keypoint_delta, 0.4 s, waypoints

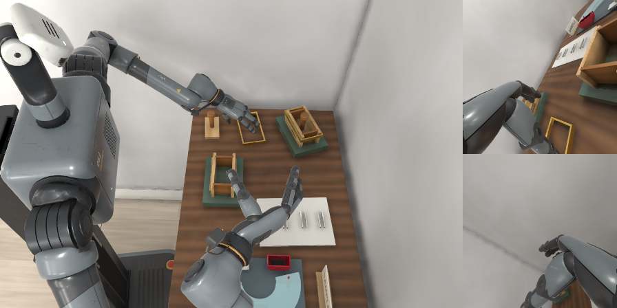R 61 580 387, -5 -3 100, 99 10 6, 96, tips 17 -13 122, 29 106 123, 6 107 125, -18 107 121. L 40 1051 931, 34 93 13, -84 24 50, 96, tips 17 13 122, 29 -105 124, 6 -107 125, -13 -40 66. Camera 2024, 0 80 60, 100 0 0

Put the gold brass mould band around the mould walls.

R501501500 L544516552443505441477521535t500500500i500498500m500500500r500500500
